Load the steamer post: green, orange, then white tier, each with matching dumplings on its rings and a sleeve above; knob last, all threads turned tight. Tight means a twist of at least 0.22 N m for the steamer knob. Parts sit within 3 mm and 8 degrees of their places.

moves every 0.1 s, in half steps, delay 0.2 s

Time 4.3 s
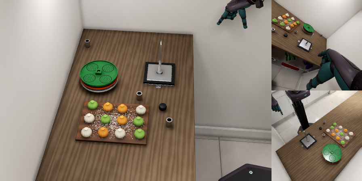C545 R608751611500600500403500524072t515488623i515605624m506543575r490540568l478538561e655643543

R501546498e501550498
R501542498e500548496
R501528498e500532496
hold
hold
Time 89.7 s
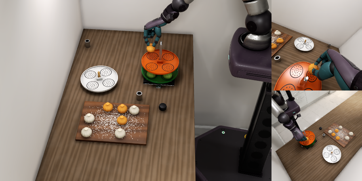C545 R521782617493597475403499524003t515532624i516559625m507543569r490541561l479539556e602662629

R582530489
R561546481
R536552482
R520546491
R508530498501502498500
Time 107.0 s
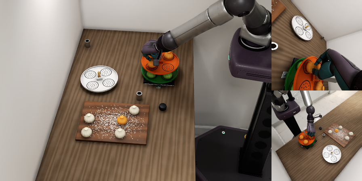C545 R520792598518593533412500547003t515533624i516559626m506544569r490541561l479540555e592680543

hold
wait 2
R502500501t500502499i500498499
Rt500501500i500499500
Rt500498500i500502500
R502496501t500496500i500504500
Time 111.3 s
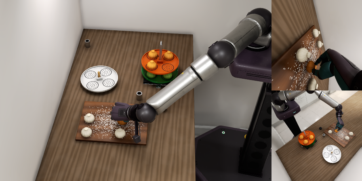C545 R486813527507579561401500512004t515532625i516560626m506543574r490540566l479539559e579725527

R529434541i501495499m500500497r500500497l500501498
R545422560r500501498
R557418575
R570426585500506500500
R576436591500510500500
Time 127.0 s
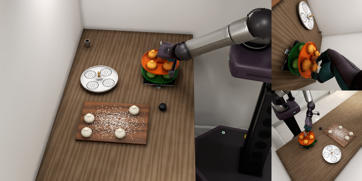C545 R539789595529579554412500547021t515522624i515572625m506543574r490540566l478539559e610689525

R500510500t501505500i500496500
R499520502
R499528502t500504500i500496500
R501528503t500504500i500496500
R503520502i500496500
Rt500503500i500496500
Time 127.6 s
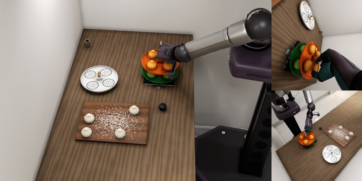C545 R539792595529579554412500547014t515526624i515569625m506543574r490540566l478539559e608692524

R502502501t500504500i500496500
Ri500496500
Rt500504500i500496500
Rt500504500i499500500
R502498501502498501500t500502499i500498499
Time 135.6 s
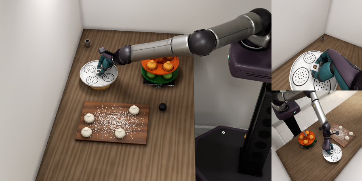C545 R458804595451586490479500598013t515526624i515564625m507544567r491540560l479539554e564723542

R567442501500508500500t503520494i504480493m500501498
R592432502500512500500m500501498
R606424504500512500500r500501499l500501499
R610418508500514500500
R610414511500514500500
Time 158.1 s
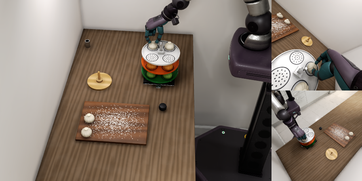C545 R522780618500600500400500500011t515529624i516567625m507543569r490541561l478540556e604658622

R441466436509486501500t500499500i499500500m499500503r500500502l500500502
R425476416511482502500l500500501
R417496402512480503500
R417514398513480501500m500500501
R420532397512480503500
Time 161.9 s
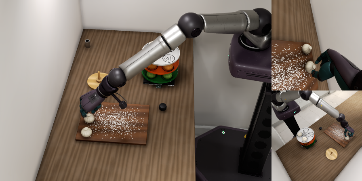C545 R451812531479593531418500442012t515528624i515566625m506543574r491540565l479539559e554717561

Rt499504500i500497500
Rt500504500i500501500
R503496502t500501499i500497499
R507490504t501503499i501494499m500500498r500500499l500500499
R513482510m500500497r500500497l500500498
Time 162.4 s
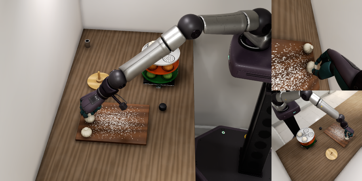C545 R451813531479593531418500443004t515533625i516562626m506543574r491540565l479539559e554718561

R531470526t500504499m500500497l501500497
R551462543t500505499m500500497r499500497
R572452563i500496499m500500497r499501498l500501498
R583446574
R588440579
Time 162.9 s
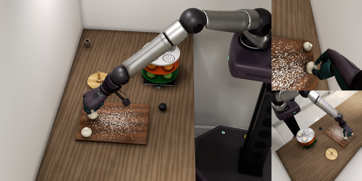C545 R455809534478593531418500442003t515533624i516559626m506543571r490540562l479539557e557710561

R589438580
R586438581500502500500
R585436583500506500500
R583436583501510498500
R582434581499512497500
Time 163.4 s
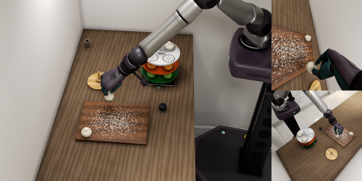C545 R473796551478593531418499443003t515533624i516559626m506543569r490541561l478540555e568685567

R581434582501514498500
R582436585500514500500
R582444588501514498500
R584452589501514498500
R586464593501514498500
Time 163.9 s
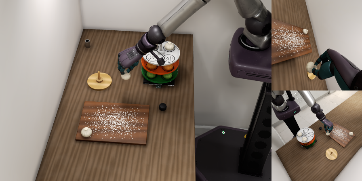C545 R492782570481593532413499450003t515534624i516559626m506543569r490541561l478540555e583668573

R590478590500514500500
R591496589500514500500
R586510578500514500500
R567516560
R547516538501506498500
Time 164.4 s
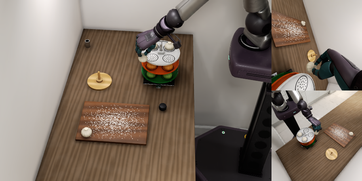C545 R511775590484593534409499460002t515534624i516559626m506543569r490541561l478540555e598658581

R524510522
hold
hold
R503500502
hold
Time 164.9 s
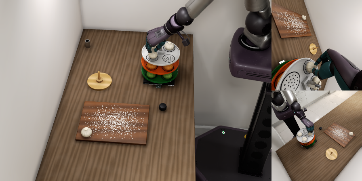C545 R520778598486593535407500464002t515534624i516559626m506543569r490541561l478540555e601656582

hold
R500504500
R498510499
hold
R502504501
hold
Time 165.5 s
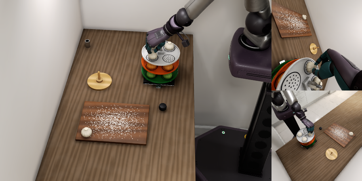C545 R520780598487593535407500464002t515534624i516559626m506543569r490541561l478540555e600657581

hold
hold
hold
R503500502
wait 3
R502500501t500503499e497502493
Rt500501500i500499500e497502493
Rt500499500i500501500
R503496502t500497500i500504500
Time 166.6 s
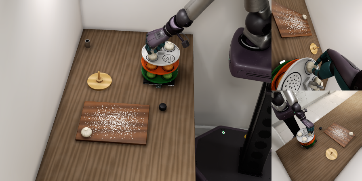C545 R520780598487593535407500464002t515534624i516559626m506543569r490541561l478540555e599658580

R503488502t500495500i499506500
R502480497t500488500i499513500m500500502r500500502l500500502
R494474475500496500500t500491500i499510500r500499503
R484474450502490501500m500500502
R466480421503478502500t500499500m500500502r500500502l500500502
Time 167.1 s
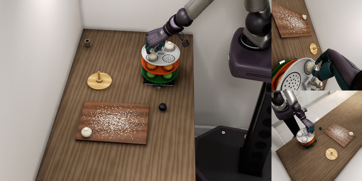C545 R520779598487593535407500464012t515527625i515566626m506543569r490541562l478540556e600657580

R452488403507470504500m500500502r500500502
R436500393507464504500m500500502
R428514395506462506500m500500502l501499501
R421526403506460506500
R418534408506460506500
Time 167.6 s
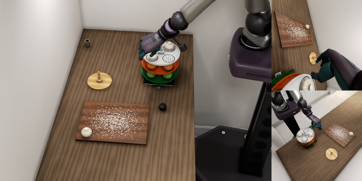C545 R511775580479591536414500449021t515522625i515572626m506543572r490540565l478540559e599658577

R416540411505460508500
R417544414505462508500
R417546414505464508500
R416546416503470507500
R414546415501480505500
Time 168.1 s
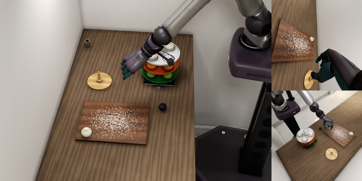C545 R492783559465588532433501426021t515522625i515572626m506543574r490540566l479539559e582668576

R414548415
R416548411
R418546408
R419544406
R422544405
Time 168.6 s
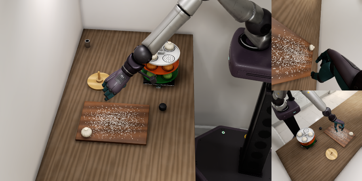C545 R472794539459587528444501417021t515522625i515572626m506543574r490540566l479539559e565686573

R426542406
R435538411e459632475
R451530430
R467520454
R483510478
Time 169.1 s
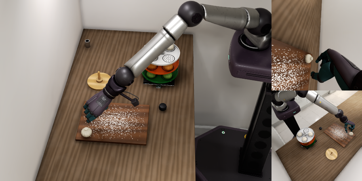C545 R454804517459587528445501417021t515522625i515572626m506543574r490540566l479539559e554711567

hold
hold
hold
R506510501t500505500i500493500
R506520501
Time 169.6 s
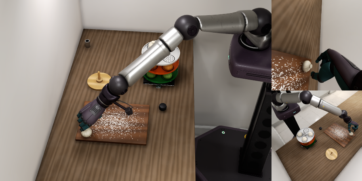C545 R450807511458586528444500417021t515522625i515572626m506543574r490540566l479539559e552722565

R506528501t500505500i500493500
R503526502t500505500i501493500
R503518502t500505500i501493500
Rt500505500i501493500
R502500501t500504500i501493500
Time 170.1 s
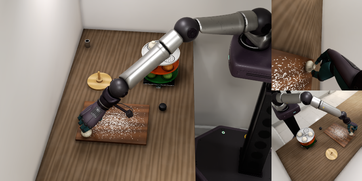C545 R450811511458586528444500417011t515528625i515564626m506543574r490540566l479539559e551725564

Rt500505500i500499500
Rt500504499i501494498
R503498502498502499500t500505498m500500498r500501498l500500498
R506492506m500500497r500500497
R513484513500504500500m500500497r500500497l501500497
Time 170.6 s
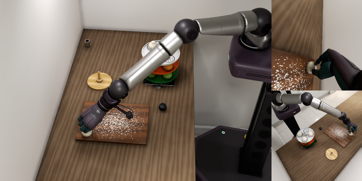C545 R450813511458586528444500417004t515532625i516559626m506543574r490540566l479539559e551726564

R531474533500512500500m500500497r500500497l501501498
R552468553500520500500
R568462572500528500500
R578458587500534500500
R582452592500536500500
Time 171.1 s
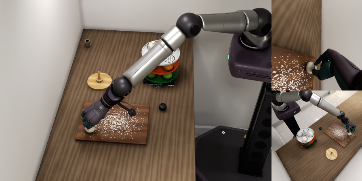C545 R454810516460587530439500421004t515532624i516558626m506543570r490540562l479540556e554716562

R586450593500538500500
R587448591500538500500
R590448587503538499500
R590448583503538499500
R592448580501538498500
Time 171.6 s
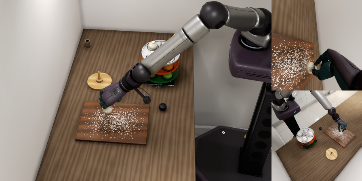C545 R472800535469587539420499439003t515532624i516558626m506543569r490540561l479540556e574695546

R593446578501536498500t501504499m500500499r500501499l500500499
R593446578501536498500
R594446576503536499500
R595448574503536499500
R599450572503536499500
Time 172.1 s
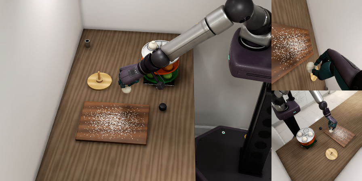C545 R492788554482587545407499464003t515532624i516558626m506543569r490541561l479540555e592682539

R601452573501536498500
R601458576501536498500
R599466579501536498500
R598480585501536498500
R594492588501536498500
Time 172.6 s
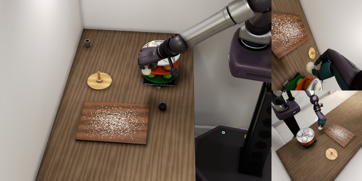C545 R514777571495587549400499491003t515532624i516557626m506543568r490541561l479540555e610673540

R586506590501534498500
R576516586503532499500
R556522569503524499500
R538520549
R518512528
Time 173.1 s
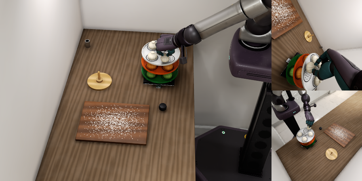C545 R535776590508587548402499518003t515532624i516557626m506543568r490541561l479540555e619671539

hold
hold
hold
hold
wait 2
Rt502504499
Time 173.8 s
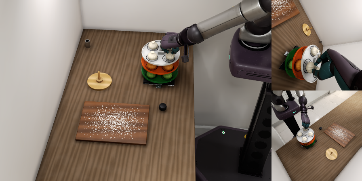C545 R539779596511587549403500524003t515532624i516557626m506543568r490541561l479540555e618673537

R500500500
hold
hold
hold
R498504503
R495508504
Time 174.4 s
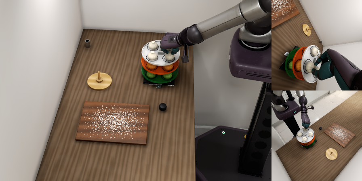C545 R539779596511587549403500524003t517532624i516557626m506543568r490541561l479540555e618673537

R496508502
R499504502
hold
hold
Rt500503499i500497499
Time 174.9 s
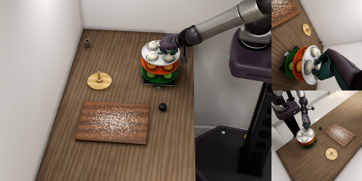C545 R538780596511587549403500524003t517532624i516557626m506543568r490541561l479540555e617674536

R502502501t500501500i500499500
R502500501t500499500i500501500
R502498501t500497500i500503500
R501488503t500495500i499505500
R498478503498502499500t499484500i499519499m500500502r500500502l500500502
R481466505496504500500t499487500i499518499m500499503l500499503
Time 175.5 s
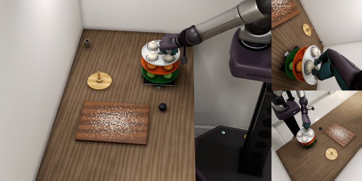C545 R538780596511587549403500524005t517530624i516559626m506543568r490541561l479540555e617674536

R460460508492508502500m500500505
R430460518482514506500i500504500r500500502l501499502
R407466533476520509500r500500502
R394478550470526510500r500500502l500500502
R392494565469528512500
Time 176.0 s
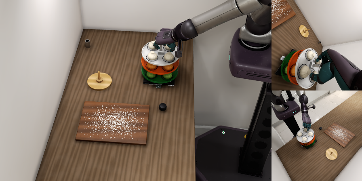C545 R532774597513589544404500528029t515516624i515578625m506543573r490541563l479539558e614668544

R400508575468528513500r500499501
R407520584469528516500r500499501
R412530587470528519500
R415536589471528520500
R418542588473528521500
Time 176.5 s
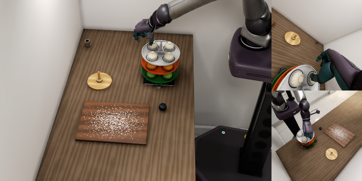C545 R508774610511597519412501547029t515516624i515578625m506543574r490540565l478539560e592666563

R421544588473528521500
R422546586474528524500
R421546583474528524500
R419548582475528525500
R419550579477528526500
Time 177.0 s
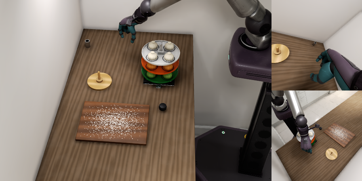C545 R489783628498600497424501565029t515516624i515578625m506543574r490540566l478539560e573674583

R420552578479528527500
R417550574478528529500
R416550573480528530500
R413550569481528531500
R411552565484528530500
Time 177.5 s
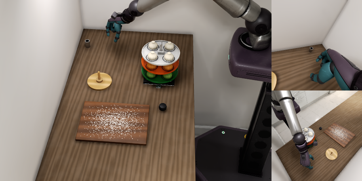C545 R469794645477596482440501580029t515516624i515578625m506543574r490540566l478539560e560688601

R410550562484528530500
R412548559487528529500
R418544550489526529500
R435536533494518522500
R455526517
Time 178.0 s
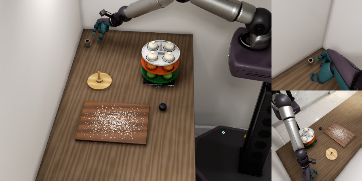C545 R448805660452585477459501591029t515516624i515578625m506543574r490540566l478539560e550712612

R477514507
hold
hold
hold
hold
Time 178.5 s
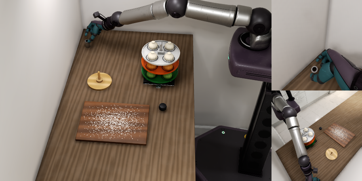C545 R437810665442579479466500594029t515516624i515578625m506543574r490540566l478539560e547729612

hold
hold
R504498498
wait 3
R503508499t500505500i500495500
R502520497
R502532497i500495500
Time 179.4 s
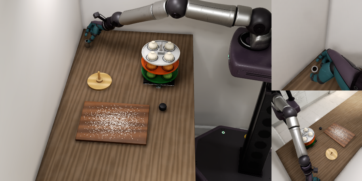C545 R437810665442579479466500594029t515516624i515578625m506543574r490540566l478539560e547729612

R501532498t500504500i500495500
R500520500
Rt500504500i500496500
Rt500504500i500495500
R504498500
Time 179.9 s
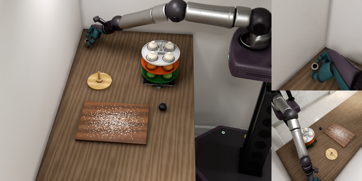C545 R437816664443579479466500594019t516522624i515570625m506543574r490540566l478539560e546734612

Rt499504500i500495500
Rt499504500i500495500
Rt499500500i500499500
Rt500504499i500495499l501500499
R508490498t501509498i501492497m500500497r500500497l501500497
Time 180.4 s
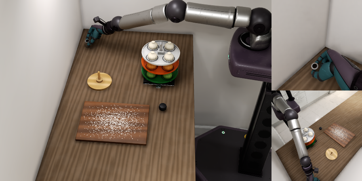C545 R437816664442579479466500594012t515527625i515565626m506543574r490540566l478539560e546734612

R516482493t501512497i501489497
R539468482m500500497r500500497l501500497
R566462468t501512497i502489497m500500497r500500497l501500497
R590452452m500500497
R605446443m500500497r500500497l500500498
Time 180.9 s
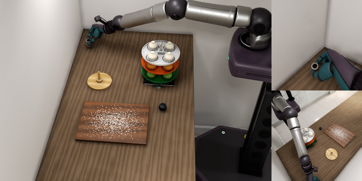C545 R440814663442579479466500594011t515528624i515564625m507544571r490540563l479539557e547728611

R609440440m500500497r500500497l500500498
R609436440e549380469
R606434441m500500497r500501498l500501498e554390465
R605432443e559396465
R603428443498494499500e568398481
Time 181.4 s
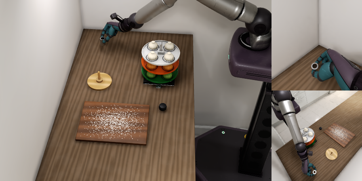C545 R461802651442579479466500594011t515528624i516564625m507544566r491540558l479539553e554698606

R601424447498488499500m500501498r499501499l500501499
R598422447498476499500
R595420448500466500500
R595420448500460500500r500502499l500501499
R593418447499456502500
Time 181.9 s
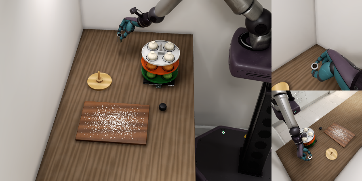C545 R484786638444579475460500592011t515528624i516564625m507545563r490541557l478541551e571675603

R594422445500456500500
R595426443500456500500
R597436442500456500500
R597446442500458500500e621470532
R598462443500460500500e604478514
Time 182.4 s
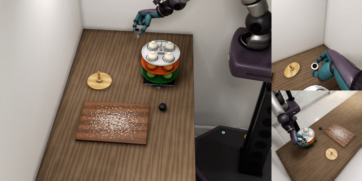C545 R505769625454579459433500575011t515528624i516564625m507545563r490543556l478542551e599659616

R599478441498460499500e585482496
R584494451498468499500e557488491
R561504465498478499500e532494489
R534506483
R515504495
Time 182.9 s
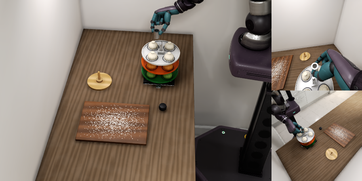C545 R527761611468579448414500551011t515528624i516564625m507545563r490543556l478542551e621653617

hold
R502500501
hold
hold
R500504500
R499508502
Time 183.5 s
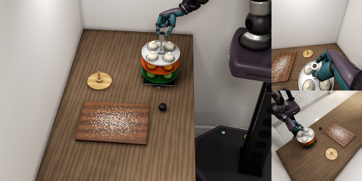C545 R531762608471579446412500547011t515528624i516564625m507545563r490543556l478542551e623653617

R499520502498500499500
R499532502t502511497
R500542500
R500548500
R503548499
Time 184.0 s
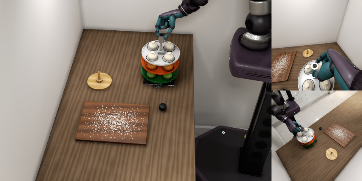C545 R530766608471579445412501547011t515528624i516564625m507545563r490543556l478542551e620654620

R503546499
R502536501
R502524501
R503512499
R503504499
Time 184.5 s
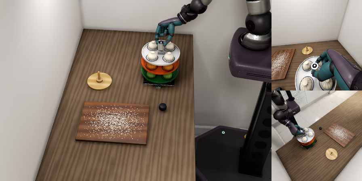C545 R530776608471578445412501547011t516528624i516564625m507545563r490543556l478542551e610659627

hold
hold
Rt501507498i501493498
Rt500501500i500499500
Rt500498500i500502500
Rt500497500i500504500
